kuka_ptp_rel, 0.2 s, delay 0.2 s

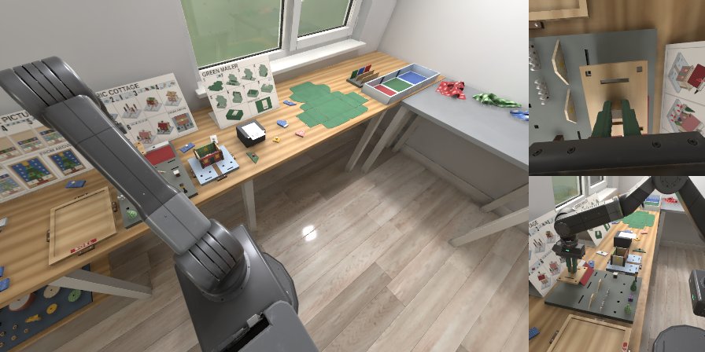R joints -18 58 52 0 70 -73, 711 145 126, 0 0 -100, 100 3 0, 13. Torso joints 433. Base. Camera -105 -39 706, 51 -33 -80, -54 -84 0

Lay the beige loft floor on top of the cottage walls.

PTP_REL {A1 3.57, A2 -3.26, A3 5.82, A4 0.16, A5 -2.71, A6 -3.16}
GRIP(3.3)
